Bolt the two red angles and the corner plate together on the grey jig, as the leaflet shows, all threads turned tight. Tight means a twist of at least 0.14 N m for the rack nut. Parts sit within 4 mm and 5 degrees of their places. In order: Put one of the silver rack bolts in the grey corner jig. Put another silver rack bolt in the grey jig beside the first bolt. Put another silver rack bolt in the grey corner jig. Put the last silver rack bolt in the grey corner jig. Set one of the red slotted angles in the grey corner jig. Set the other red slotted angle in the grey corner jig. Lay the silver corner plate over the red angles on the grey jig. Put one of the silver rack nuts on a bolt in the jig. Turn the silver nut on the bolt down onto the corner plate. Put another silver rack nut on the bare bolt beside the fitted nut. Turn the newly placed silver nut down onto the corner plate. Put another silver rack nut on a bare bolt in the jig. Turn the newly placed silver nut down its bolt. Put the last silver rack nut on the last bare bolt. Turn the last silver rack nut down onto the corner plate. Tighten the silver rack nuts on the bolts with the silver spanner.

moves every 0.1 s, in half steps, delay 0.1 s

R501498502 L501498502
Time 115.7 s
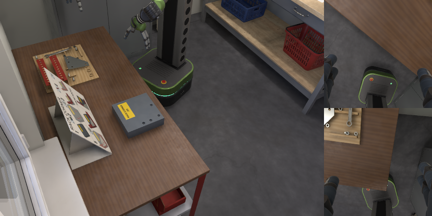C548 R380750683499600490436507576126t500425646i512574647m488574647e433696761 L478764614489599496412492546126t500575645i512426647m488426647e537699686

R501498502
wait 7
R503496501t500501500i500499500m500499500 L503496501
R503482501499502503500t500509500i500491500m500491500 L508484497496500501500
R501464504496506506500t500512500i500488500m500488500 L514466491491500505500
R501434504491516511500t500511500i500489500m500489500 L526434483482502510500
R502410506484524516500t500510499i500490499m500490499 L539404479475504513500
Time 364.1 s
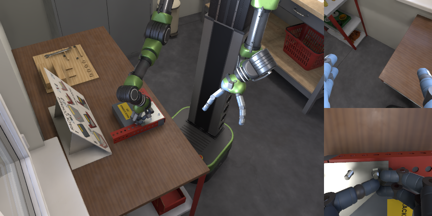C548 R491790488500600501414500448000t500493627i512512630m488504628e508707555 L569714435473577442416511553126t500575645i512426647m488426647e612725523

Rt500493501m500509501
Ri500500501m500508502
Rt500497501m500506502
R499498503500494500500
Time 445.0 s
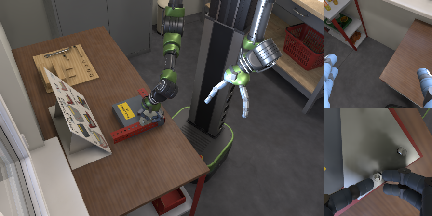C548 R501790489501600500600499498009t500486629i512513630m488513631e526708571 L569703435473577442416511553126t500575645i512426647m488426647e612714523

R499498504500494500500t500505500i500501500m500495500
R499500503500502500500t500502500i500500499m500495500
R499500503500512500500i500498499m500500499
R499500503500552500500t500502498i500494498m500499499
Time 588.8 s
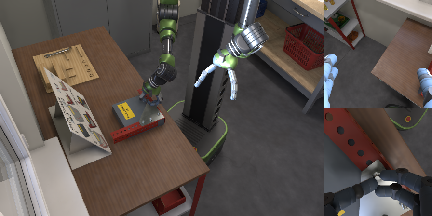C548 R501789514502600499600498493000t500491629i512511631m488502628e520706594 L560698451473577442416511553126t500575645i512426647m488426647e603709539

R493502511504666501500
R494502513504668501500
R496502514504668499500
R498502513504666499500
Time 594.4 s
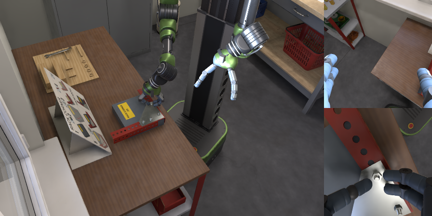C548 R502790515502600500600498508015t500483629i512516630m488515631e520707600 L560698451473577442416511553126t500575645i512426647m488426647e603709539

R503498508496362501500t500504500i500496500m500496500
R501496504496400501500t500505500i500495500m500495500
Ri500495500m500495500
R498498501496478501500t500505500i500495500m500495500
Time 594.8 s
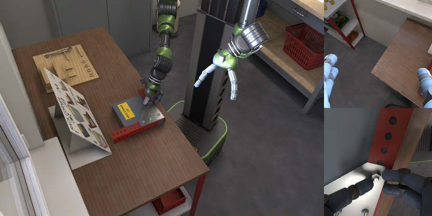C548 R503790516501600501560499580009t500486629i512513631m488513631e520709612 L560698451473577442416511553126t500575645i512426647m488426647e603709539

Rt500499500i500499500m500495500
R499500503498502501500t500499500i500500499m500495500
R499500503500510500500t500501500i500498499m500500499
R499500503500544500500t500505498i500496498m500499499
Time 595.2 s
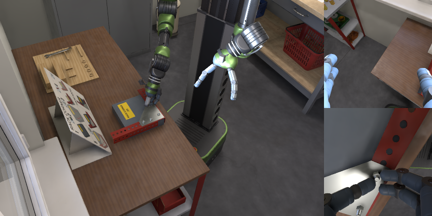C548 R503790516500600500552500585004t500488629i512512631m488508631e520710613 L560698451473577442416511553126t500575645i512426647m488426647e603709539

R497500499502584499500t500508496i500494497m500498497
R495500497500620500500t500505498i500495498m500498499
R493500498500642500500t500504498
R491500499501652502500t500504498i500494497m500499500
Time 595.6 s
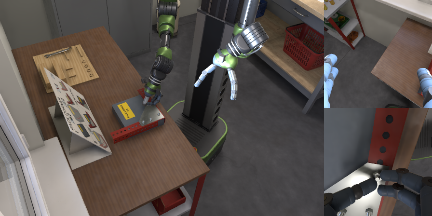C548 R502790515501600500576499564001t500491628i512512631m488505629e520709609 L560698451473577442416511553126t500575645i512426647m488426647e603709539

R490500501501658502500t500505497i500493497m500498499
R491500503501660502500
R491500505503660501500t500506497i500492496m500498499
R492500507502658499500
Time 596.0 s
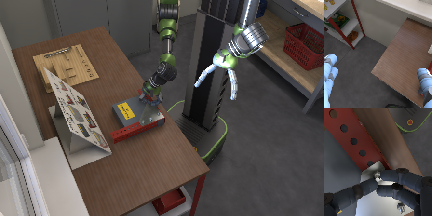C548 R501790515501600499600499490000t500491628i512512631m488504628e520706596 L560698451473577442416511553126t500575645i512426647m488426647e603709539

R492500509504658499500
R492500509504658499500
R495500510504660499500
R497500511504660499500
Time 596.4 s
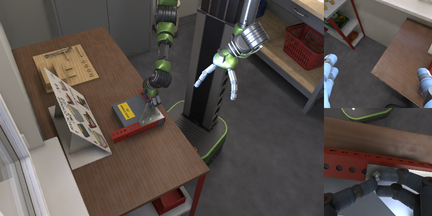C548 R500790515501600498568498427000t500491628i512512631m488503628e517701582 L560698451473577442416511553126t500575645i512426647m488426647e603709539

R498500513503660497500
R500500513503658497500
R502500512501658496500
R504500511501658496500
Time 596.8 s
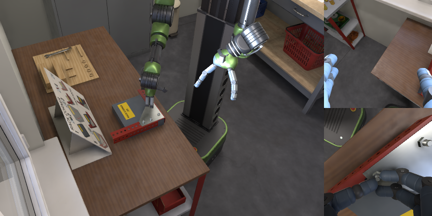C548 R500790517499600499483499402000t500491628i512512631m488503628e512698577 L561698451473577442416511553126t500575645i512426647m488426647e603709539

R505500509501660496500
R507500508501660496500
R508502506499660496500
R508502504499660496500
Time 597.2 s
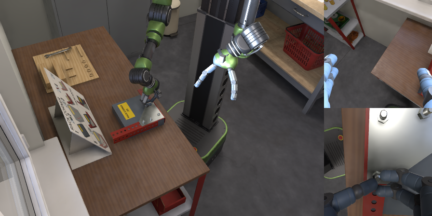C548 R500790518499600499422499437000t500491628i512512631m488503628e509701585 L561698451473577442416511553126t500575645i512426647m488426647e603709539

R509502503499660496500
R509500501499662496500
R508500499499662496500
R506500498497660499500
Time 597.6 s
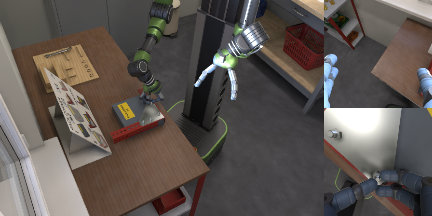C548 R502790518499600501403499524000t500491628i512511631m488503628e512707599 L561698451473577442416511553126t500575645i512426647m488426647e603709539

R505500496497658499500
R503502497496650499500
R503502497496636499500
R501502496494620500500t500505498i500494497
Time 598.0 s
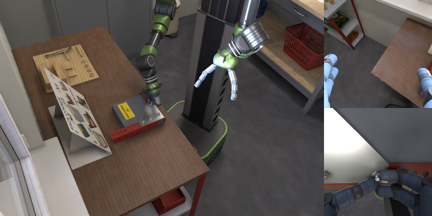C548 R503790517500600502452498587000t500490628i512511631m488503628e517709611 L561698451473577442416511553126t500575645i512426647m488426647e603709538

R501500496494586500500t500502499i500498499
Rt500499500i500501500m500501500
R500500500496524501500t500498500i500502500m500503500
Rt500496500i500504500m500504500
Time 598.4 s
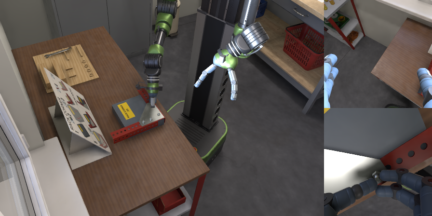C548 R503790516501600500502500600000t500490628i512511631m488503628e519710615 L560698451473577442416511553126t500575645i512426647m488426647e603709538

Rt500495500i500505500m500505500
Rt500493501i500503500m500509502
Rt500496501m500508502
Rm500507502
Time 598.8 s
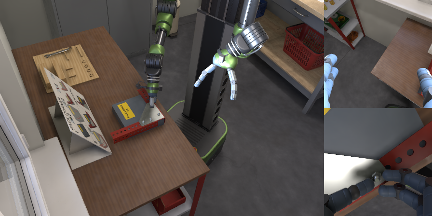C548 R503790516500600500506500600010t500485628i512516631m488509628e520710616 L560698451473577442416511553126t500575645i512426647m488426647e603709538

R499498503500494500500
R499500504500468500500m500502501
R498500507500436500500
R498500507500404500500
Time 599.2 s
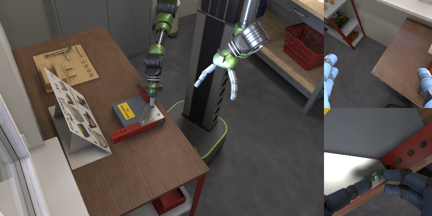C548 R503790516500600500505500600015t500483629i512516631m488515630e519710616 L560698451473577442416511553126t500575645i512426647m488426647e603709539

R497498505498380501500
R497498505497364499500
R497498503497352499500
R494496502497344499500
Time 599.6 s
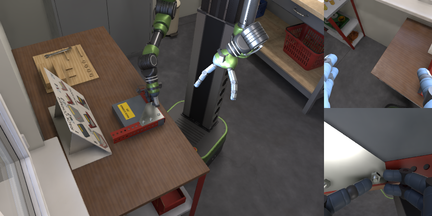C548 R502790518500600501451499587015t500483629i512516631m488515630e518709612 L560698451473577442416511553126t500575645i512426647m488426647e603709539

R494496502497342499500
R492496503497340497500
R492496503499340498500
R492496501501340497500
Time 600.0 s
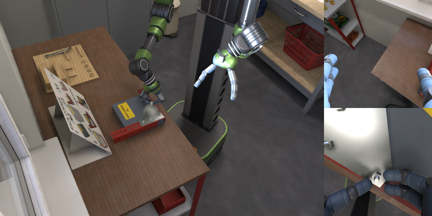C548 R501790518499600499403499524015t500483629i512516631m488515630e513707600 L560698451473577442416511553126t500575645i512426647m488426647e603709539

R494496500502340499500
R495496497502340499500
R497498497502340499500
R499498496503342501500
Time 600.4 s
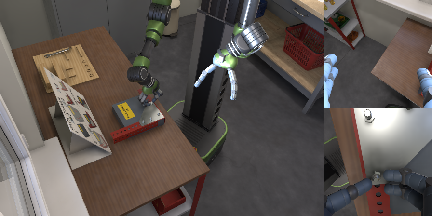C548 R500790518500600498417499444015t500483629i512516631m488515630e509701585 L560698451473577442416511553126t500575645i512426647m488426647e603709539

R499496496503342501500
R501496496501342502500
R501496496501340502500
R503498495501340502500
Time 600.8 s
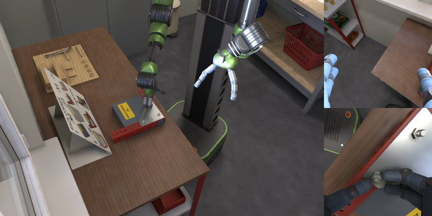C548 R500790516500600499485499401015t500483629i512516631m488515630e512697577 L560698451473577442416511553126t500575645i512426647m488426647e603709539

R503498497501340502500
R506498498501340502500
R506498500501340502500
R507498502501340504500
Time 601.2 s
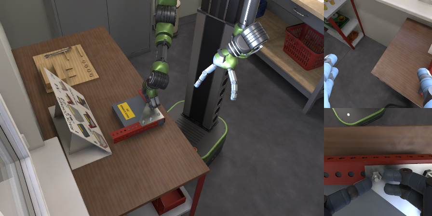C548 R500790515501600498554498416015t500483629i512516631m488515630e517700582 L561698451473577442416511553126t500575645i512426647m488426647e603709539

R508498504499342504500
R508498504499342504500
R508498506499342503500
R506496506499342503500
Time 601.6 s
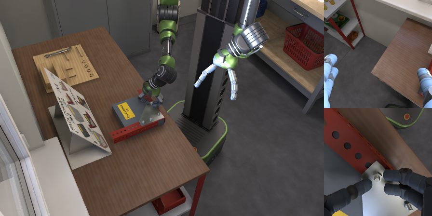C548 R501790515502600500599498483015t500483629i512516631m488515630e520706596 L560698451473577442416511553126t500575645i512426647m488426647e603709539

R504496507496346501500
R504498507496356501500t500502501i500497500m500498501
R502498506494392502500t500504501i500495500m500495501
Rt500505500i500495500m500495500
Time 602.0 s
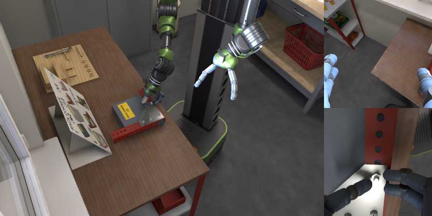C548 R503790516502600501573498568014t500483629i512515631m488515631e520709610 L560698451473577442416511553126t500575645i512426647m488426647e603709539

Rt500505500i500495500m500494500
R498498501498492501500t500505500i500495500m500494500
R499498503500500500500t500499500i500499500m500495500
R499500503500506500500t500501499i500497498m500499499
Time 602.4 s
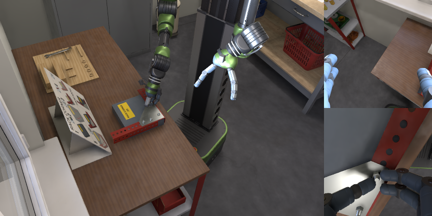C548 R503790516500600499552500585004t500489630i512512632m488509631e520710614 L560698451473577442416511553126t500575645i512426647m488426647e603709539

R498500501502536499500t500504497i500495497m500499498
R497500499502576499500t500508496i500493496m500497497
R495500497500614500500t500508495i500492495m500496497
R493500498500640500500
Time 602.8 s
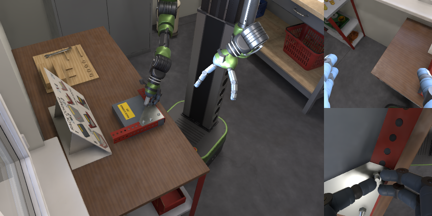C548 R503790516501600500559500581002t500489629i512512632m488506630e520709612 L560698451473577442416511553126t500575645i512426647m488426647e603709539

R491500499501652502500i500491495
R492500501501658502500t500507496
R491500503501658502500
R491500503501658502500
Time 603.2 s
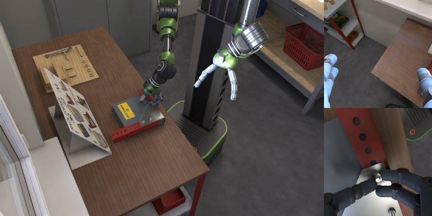C548 R502790515502600500599498515000t500490628i512512632m488503627e520707600 L560698451473577442416511553126t500575645i512426647m488426647e603709539

R491500505503658501500
R492500507503658501500
R494498508504658499500
R495498510504658499500
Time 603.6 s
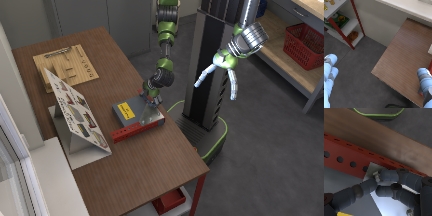C548 R500790515501600499578498437000t500490628i512512631m488503627e519702585 L560698451473577442416511553126t500575645i512426647m488426647e603709539

R497498511504658499500
R499498511502658499500
R502500512501658497500
R502500512501658497500
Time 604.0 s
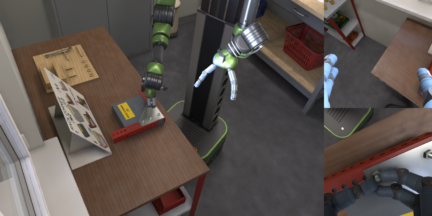C548 R500790516500600499507499400000t500491628i512512631m488503627e514697577 L560698451473577442416511553126t500575645i512426647m488426647e603709539

R504500511501660497500
R505500509501660497500
R507500508499660498500
R508500506499660498500
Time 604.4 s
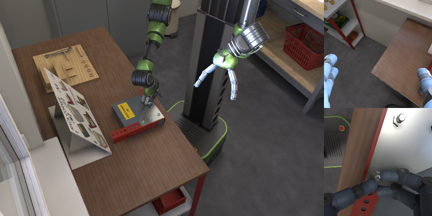C548 R500790517499600500432499427000t500491628i512512631m488503627e510700581 L560698451473577442416511553126t500575645i512426647m488426647e603709539

R508500504499660496500
R509500501499660496500
R508500499497660497500
R508500499497660499500
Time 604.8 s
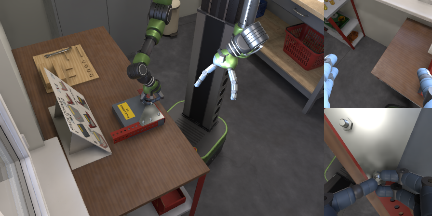C548 R501790518500600501400500500000t500491628i512512631m488503627e511705595 L561698451473577442416511553126t500575645i512426647m488426647e603709539

R506500498497660499500
R505500496497660499500
R503500495497652499500
R501500496496638501500
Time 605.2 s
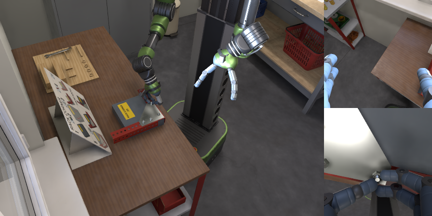C548 R503790518500600502432499574000t500491628i512511631m488503627e516709608 L561698451473577442416511553126t500575645i512426647m488426647e603709539

R501500496496624501500t500505498i500493496
R499500496494592502500t500502499i500497498
R499500498494558502500t500499500i500501500m500501500
Rt500498500i500502500m500502500
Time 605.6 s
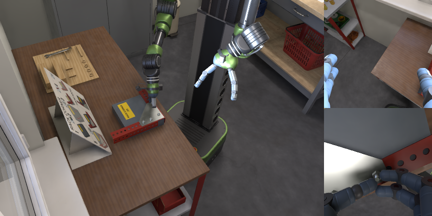C548 R503790517501600502494498600000t500490628i512511631m488503627e519710615 L561698451473577442416511553126t500575645i512426647m488426647e603709538

Rt500497500i500504500m500504500
Rt500495500i500505500m500505500
R498498501t500494501m500509502
Rt500494501i500502500m500508502
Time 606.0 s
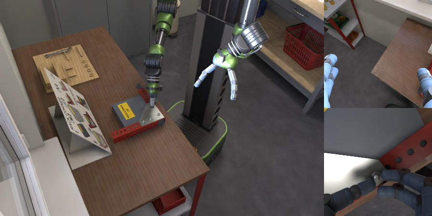C548 R503790517501600500506500600005t500487628i512514631m488506627e520710616 L560698451473577442416511553126t500575645i512426647m488426647e603709538

Rt500498501m500507502
Rm500504502
hold
R499500503500488500500
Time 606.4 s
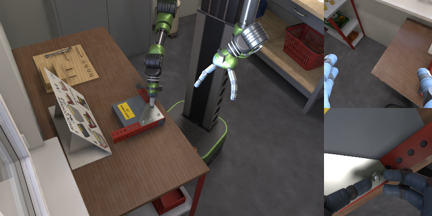C548 R503790516501600500506500600015t500483629i512516631m488514630e520710616 L560698451473577442416511553126t500575645i512426647m488426647e603709539

R499500504500458500500
R498500507500426500500
R498498507500398500500
R498498507498376501500
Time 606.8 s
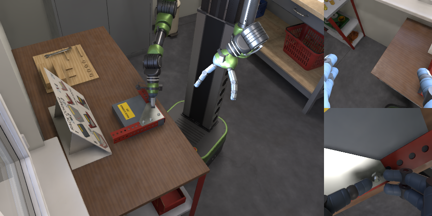C548 R503790517500600501490499600015t500483629i512516631m488515630e519710615 L560698451473577442416511553126t500575645i512426647m488426647e603709539

R497498505497360499500
R495498504496348499500
R494496502497342497500
R494496500497340497500
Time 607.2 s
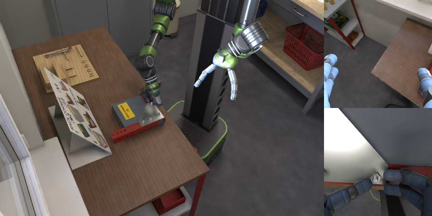C548 R502791518499600501438499578015t500483629i512516631m488515630e516709609 L560698451473577442416511553126t500575645i512426647m488426647e603709539

R494496500499340498500
R492496501499340498500
R494496500500342500500
R494496500502342499500
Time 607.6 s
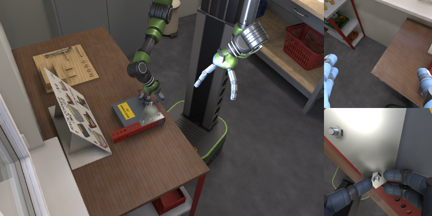C548 R501791518499600499400499507015t500483629i512516631m488515630e511705595 L560698451473577442416511553126t500575645i512426647m488426647e603709539

R496496499502342499500
R497496497502340499500
R499496496502340499500
R501498496503340501500
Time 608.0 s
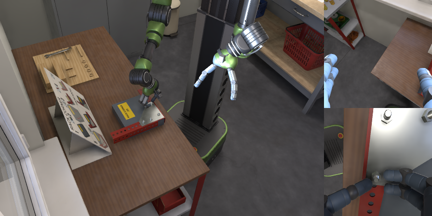C548 R500790517500600498434499424015t500483629i512516631m488515630e509699581 L560698451473577442416511553126t500575645i512426647m488426647e603709539

R501498496503340501500
R503498495501342502500
R503496495501342502500
R504496499501342502500
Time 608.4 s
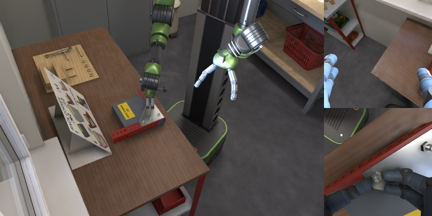C548 R500791516501600499512499401015t500483629i512516631m488515630e514697577 L560698451473577442416511553126t500575645i512426647m488426647e603709539

R504498501501340502500
R506498500501340502500
R507498502499340503500
R507498502499340503500
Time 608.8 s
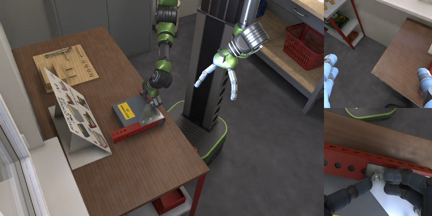C548 R501790515502600499581498441015t500483629i512516631m488515630e519702585 L561698451473577442416511553126t500575645i512426647m488426647e603709539

R508498504499340503500
R508498506499340503500
R507496508497344503500
R505498509497350503500
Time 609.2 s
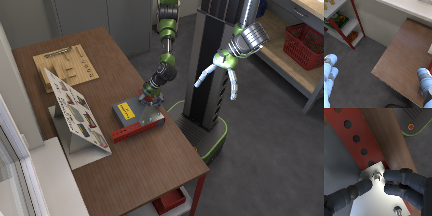C548 R502790515502600501598498521015t500483629i512516631m488515630e520707600 L560698451473577442416511553126t500575645i512426647m488426647e603709539

R503496508494366502500t500504500i500495499m500495500
R501498504494404502500
Rt500504500i500495500m500495500
R498498501496480501500t500504500i500495500m500495500
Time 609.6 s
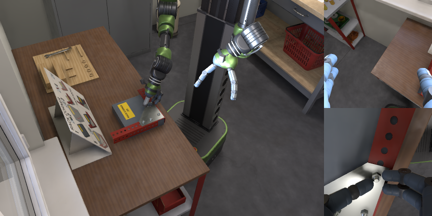C548 R503790516501600501564498577011t500485629i512514631m488513631e520709612 L560698451473577442416511553126t500575645i512426647m488426647e603709539

Rt500504500i500498500m500495500
R499498503500502500500t500499500i500500499m500495500
R499500503500514500500t500501499i500497498m500499499
R498500501502548499500t500504497i500495497m500499498
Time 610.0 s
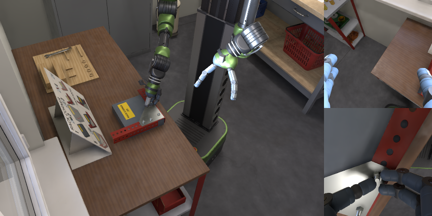C548 R503790516500600499552500585003t500489629i512512631m488507631e520710613 L560698451473577442416511553126t500575645i512426647m488426647e603709539

R497500499502588499500t500507496i500493497m500497497
R495500497502624499500
R493500498500644500500m500498499
R491500499501654502500i500493497
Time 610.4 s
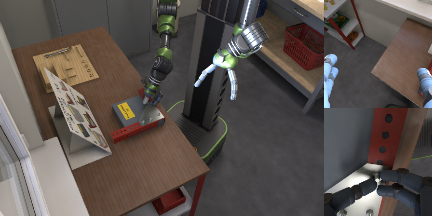C548 R502790515502600500578498563000t500490628i512511631m488504628e520709609 L560698451473577442416511553126t500575645i512426647m488426647e603709539

R492500501501658502500t500506497m500499499
R491500503501658502500
R491500505503658501500i500492496
R492500507503658501500m500499500
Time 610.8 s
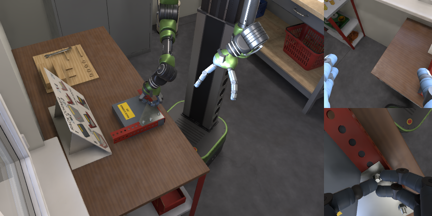C548 R501790515502600499599498488000t500491628i512512631m488503627e520706595 L560698451473577442416511553126t500575645i512426647m488426647e603709539

R492500507504658501500
R492500509504658499500
R495500510504658499500
R497500511503660497500
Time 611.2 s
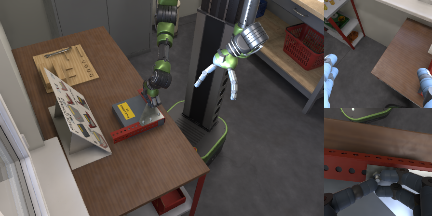C548 R500790515500600498559499419000t500491628i512512631m488502627e517700581 L560698451473577442416511553126t500575645i512426647m488426647e603709539

R497500511501660497500
R500500513501660497500
R502500512501660497500
R503500509501660496500
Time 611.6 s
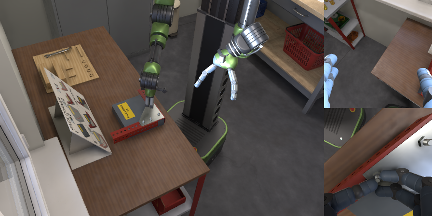C548 R500790517499600499481499402000t500491628i512512631m488502627e512698577 L560698451473577442416511553126t500575645i512426647m488426647e603709539

R505500509501660496500
R507500508501660496500
R508500506499660496500
R508500504499660496500
